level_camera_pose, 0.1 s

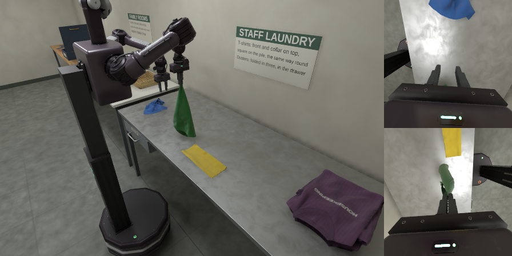R -88 479 1276, 0 100 0, -81 0 -59, 2. L -238 629 1538, 0 100 0, 82 0 58, 37. Base. Camera 1693, -2 54 84, 100 4 0
R478620569500600500419500441002 L441657635500600500582500558037 B500500500

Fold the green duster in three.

R478620568500600500419500441004 L441657634499600500582500558037 B500499500
